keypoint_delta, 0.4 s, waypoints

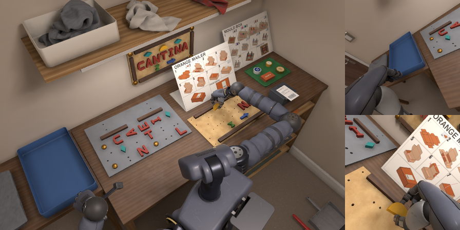R 228 1169 1056, 0 100 -1, -70 0 72, 14, tips 15 27 124, 15 65 126, 6 45 62, -10 43 56, -22 42 51. L -325 993 385, 0 100 0, 74 0 -67, 96, tips 15 12 123, 21 -106 124, 4 -106 125, -13 -107 122, -28 -104 102. Base. Camera 1246, -2 76 65, 100 3 0

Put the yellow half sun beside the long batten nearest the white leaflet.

R550521532488500508512500493t501515496i502485495m500500501r500500500l500500500 L500500500 B500500500
